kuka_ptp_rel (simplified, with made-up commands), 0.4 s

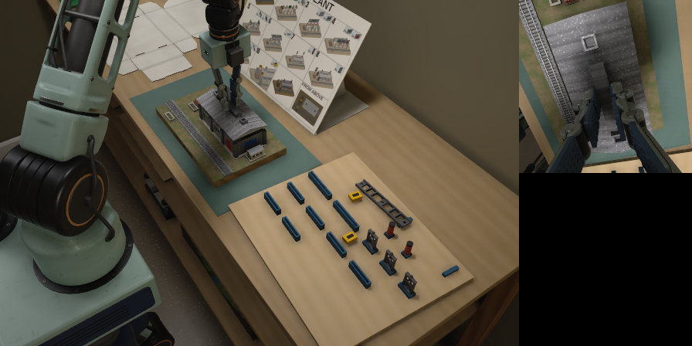R joints -32 41 3 94 -3 45 -53, 470 305 121, 0 0 -100, 100 -2 0, 15. Torso joints 425. Base. Camera 22 -524 871, 37 58 -73, 83 -55 -2

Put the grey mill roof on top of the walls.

PTP_REL {A1 0.06, A2 0.20, A3 0.01, A4 -0.07, A5 -0.01, A6 -0.12, A7 -0.05}
GRIP(0.0)
